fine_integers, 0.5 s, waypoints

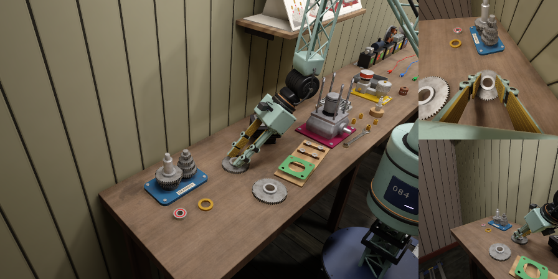R 541 -474 962, 58 -28 -77, -43 -90 0, 46. Base. Camera 1248 126 1680, -56 -60 -57, -73 68 1
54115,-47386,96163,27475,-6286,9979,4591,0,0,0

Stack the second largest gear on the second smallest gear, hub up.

56234,-45717,102386,27481,-6307,9968,3640,-5,-2,-1
